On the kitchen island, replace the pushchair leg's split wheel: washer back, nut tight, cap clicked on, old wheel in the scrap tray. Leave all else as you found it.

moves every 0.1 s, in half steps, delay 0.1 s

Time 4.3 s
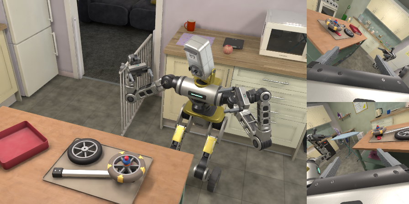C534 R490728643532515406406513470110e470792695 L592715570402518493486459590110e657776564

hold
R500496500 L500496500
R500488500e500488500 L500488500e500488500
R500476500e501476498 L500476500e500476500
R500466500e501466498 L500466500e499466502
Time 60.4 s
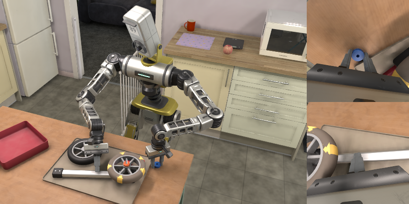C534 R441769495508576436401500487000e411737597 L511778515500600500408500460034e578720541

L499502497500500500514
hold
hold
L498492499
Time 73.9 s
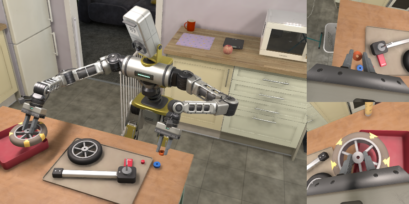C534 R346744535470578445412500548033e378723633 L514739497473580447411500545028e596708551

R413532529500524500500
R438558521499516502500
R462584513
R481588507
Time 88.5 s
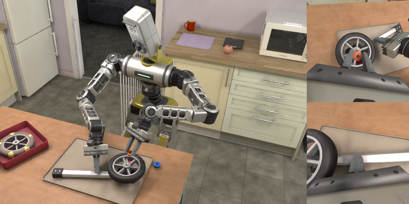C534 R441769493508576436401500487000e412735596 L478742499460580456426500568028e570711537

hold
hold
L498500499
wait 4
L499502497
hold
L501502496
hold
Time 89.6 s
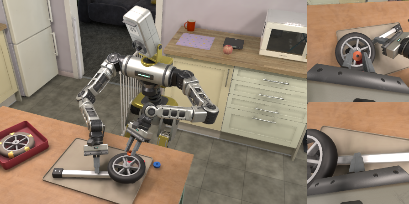C534 R441769493508576436401499487000e412735596 L478742499460580456426500568028e570711537

L499502497
hold
L498502496
L491506489
L484508480
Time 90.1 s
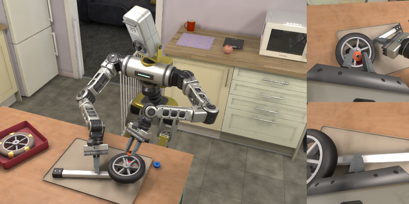C534 R441769493508576436401499487000e412735596 L477742498460580456426500568028e569711537

L482510476
L484510477
L490512486
L496514495
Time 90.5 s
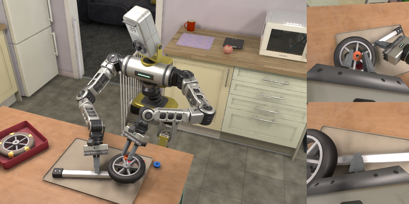C534 R441769493508576436401500487000e412735596 L474744494460581456426500568028e565712536

L499516497
L499514497
hold
L499504497
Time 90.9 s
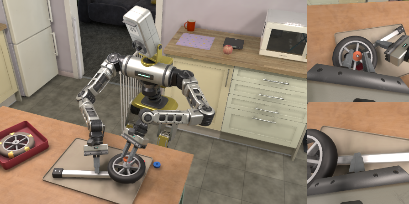C534 R441769493508576436401499487000e412735596 L474747494460580456426500568028e565713536

hold
hold
L500512500
L500522500
L499530497
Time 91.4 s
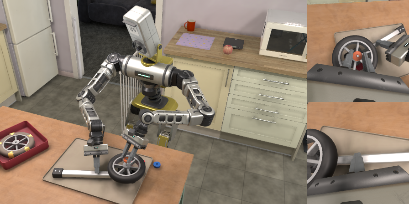C534 R441769493508576436401500487000e412735596 L474748494460580456426500568028e565713536

L499530497
L499526497
L499518497
L501510498
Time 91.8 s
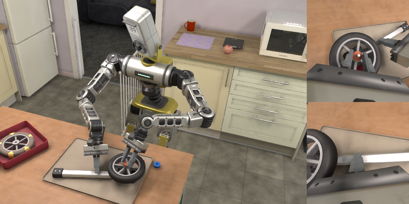C534 R441769493508576436401499487000e412735596 L474754494460580456426500568028e566716537

hold
hold
L499502497
L499502497500500500516
hold
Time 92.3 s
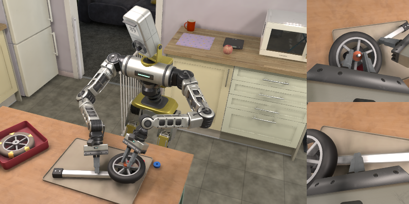C534 R441769493508576436401500487000e412735596 L474755494460580456426500568039e566717537

hold
hold
L498500499
L498486499
L498468499e499476497
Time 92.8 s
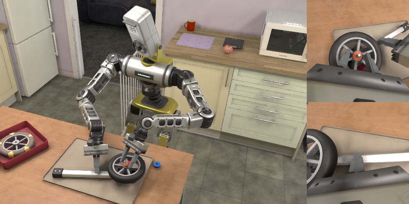C534 R441769493508576436401499487000e412735596 L474754494460580456426500568044e566717537

L499440497e498464496
L503422499501498498504
L511438505506492499500
L521468509511482498500
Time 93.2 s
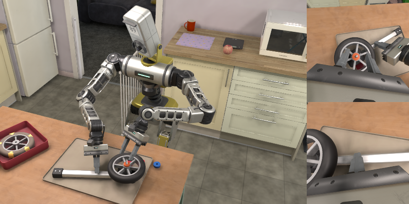C534 R441769493508576436401500487000e412735596 L475739495461581456425499566048e565709536

L531496511517474497500
L532512514518472498500
L535520516518470498500
L537520517519470496500
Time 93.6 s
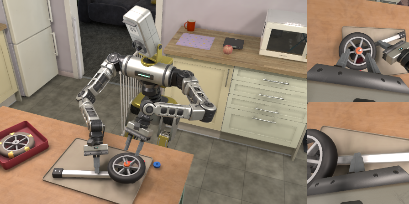C534 R441769493508576436401499487000e412735596 L481740497470586459414494551048e566708536

L534520518519470496500
L534520518517470497500
L534520518517470497500
L535520519519470496500
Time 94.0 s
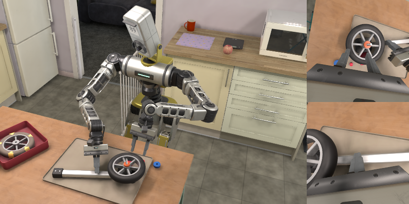C534 R441769493508576436401499487000e412735596 L489744502481592465405491529048e568708537

L534520518519468496500
L534518518519470496500
L534518518518470498500
L534520518518470498500
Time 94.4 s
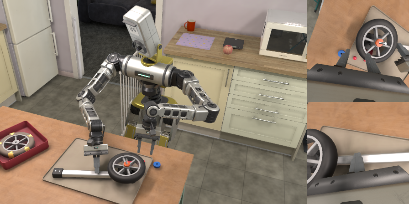C534 R441769493508576436401500487000e412735596 L497747506490596476401491505048e570709537

L529520517519470496500
L524518514519470496500
L521518512519470496500
L518518512518470498500
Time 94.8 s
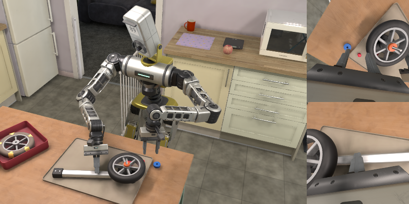C534 R441769493508576436401500487000e412735596 L503751510496599488402494481048e572710538

L520522513517472497500
L523530513515474496500
L526554515511484498500
L527576513
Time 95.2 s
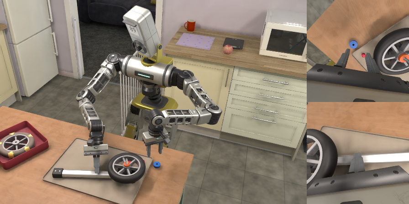C534 R441769493508576436401500487000e412735596 L509759514500600500408500460048e575714539

L519568508500500500500
L506544502
L500522500
L498508499
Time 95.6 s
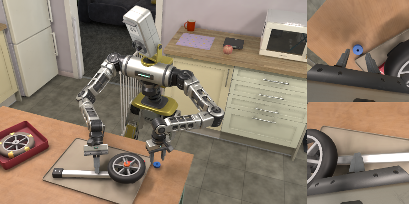C534 R441769493508576436401500487000e412735596 L511769515500600500408500460048e578718541

hold
hold
hold
L499512497
L499522497
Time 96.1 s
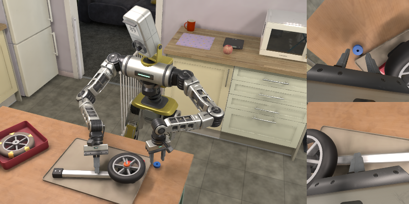C534 R441769493508576436401500487000e412735596 L511770515500600500408500460048e578718541

L500532500
L500536500
L499530497
L499520497
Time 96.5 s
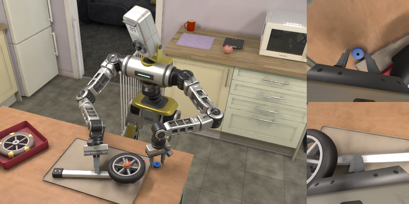C534 R441769493508576436401499487000e412735596 L511777515500600500408500460048e578721542

L498512499
hold
hold
L498502499500500500460
L498502499500500500460
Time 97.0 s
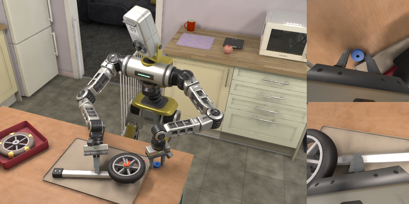C534 R441769493508576436401499487000e412735596 L511778515500600500408500460048e578721542

L500502500500500500461
hold
hold
hold
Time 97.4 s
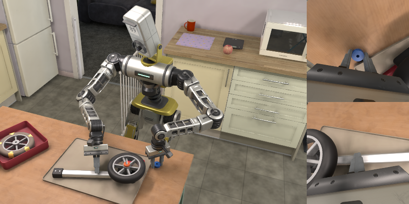C534 R441769493508576436401500487000e412735596 L511778515500600500408500460034e578721542

L499486497
L499468497e502478497
L496440495e497470493
L490418493
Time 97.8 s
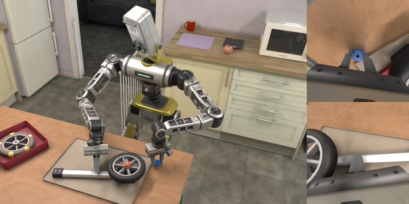C534 R441769493508576436401499487000e412735596 L511771515500600499408500460034e578717541

L476408486
L464412478501498498500
L464436478501488498500
L467460481500476500500
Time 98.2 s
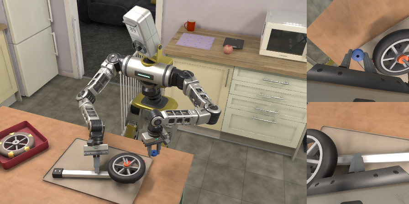C534 R441769493508576436401500487000e412735596 L505752511500600500410500456034e570711537

L472476481500470500500
L472480481500466500500
L471484483500464500500
L467486481499464502500
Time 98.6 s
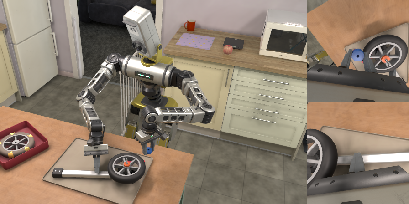C534 R441769493508576436401500487000e412735596 L498747508500600500424500435034e563709535

L464488478499466502500
L462490477500466500500
L459494475500464500500
L456494473500464500500
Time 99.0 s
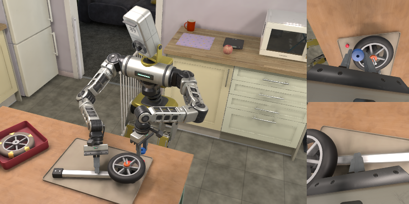C534 R441769493508576436401500487000e412735596 L491745504500600500441500419034e556707534

L456494473500466500500
L456496473500466500500
L456498473500466500500
L457496474498468499500
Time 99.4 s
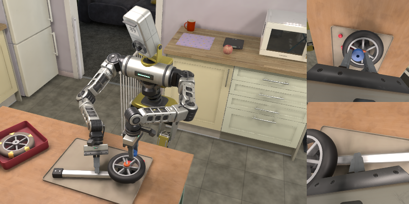C534 R441769493508576436401500487000e412735596 L482744499500600501464501407034e543705534

L467496481497476501500
L480498487499484502500
L491500492
hold
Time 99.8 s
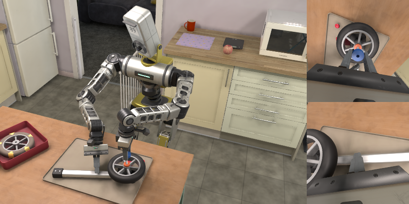C534 R441769493508576436401500487000e412735596 L475743495500600500480500402034e533703536

hold
hold
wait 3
L498512499
L499520502
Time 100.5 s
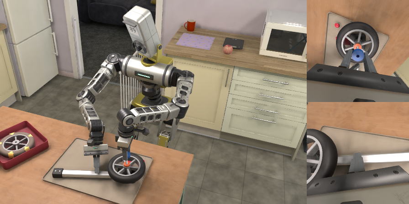C534 R441769493508576436401500487000e412735596 L475743495500600500480500402034e533703536

L500520500
L499516497
L499516497
L498516499
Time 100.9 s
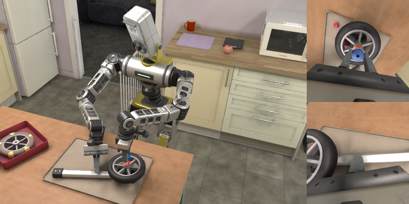C534 R441769493508576436401500487000e412735596 L475747495500600500480500402034e534705535

hold
hold
hold
L499512497
L499520497
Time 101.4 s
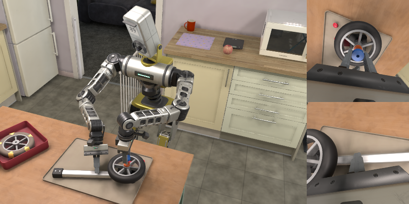C534 R441769493508576436401500487000e412735596 L475748495500600500480500402034e534706535

L499524497
L499522497
L501516498
L500506500500504500500
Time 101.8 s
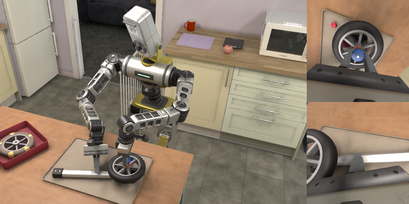C534 R441769493508576436401500487000e412735596 L475753495500600500480500402034e535708535

L498504499500526500500
L498504499500554500500
L498504499500580500500
L498504499500598500500
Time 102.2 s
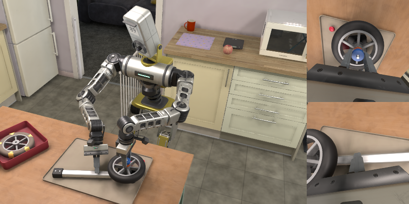C534 R441769493508576436401499487000e412735596 L475753495500600500461500408034e534708535

L498504499500606500500
L498504499500608500500
L498504499500608500500
L498504499500608500500
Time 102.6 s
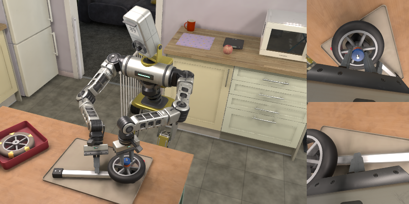C534 R441769493508576436401499487000e412735596 L475753495500600500405500470034e535707535

L498504499500608500500
L498504499500608500500
L498504499500610500500
L498504499500610500500
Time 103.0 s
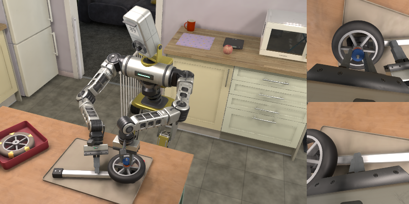C534 R441769493508576436401499487000e412735596 L475753495500600500413500548034e535707535

L498504499500608500500
L498504499500608500500
L498504499500608500500
L498504499500608500500
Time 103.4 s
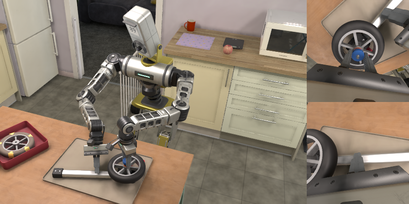C534 R441769493508576436401499487000e412735596 L475753495500600500465500594034e534706535

L498504499500608500500
L498504499500608500500
L498504499500608500500
L498504499500608500500
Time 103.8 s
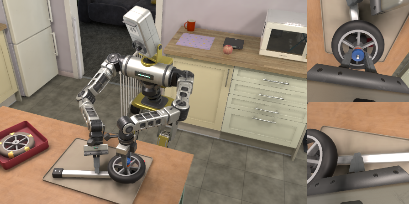C534 R441769493508576436401499487000e412735596 L475753495500600500553500585034e535706535

L498504499500608500500
L498504499500610500500
L498504499500610500500
L498504499500608500500
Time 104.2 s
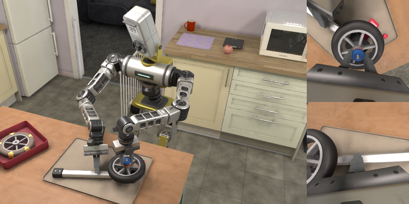C534 R441769493508576436401499487000e412735596 L475753495500600500595500530034e535706535

L498504499500608500500
L498504499500602500500
L498504499500576500500
L498504499500546500510
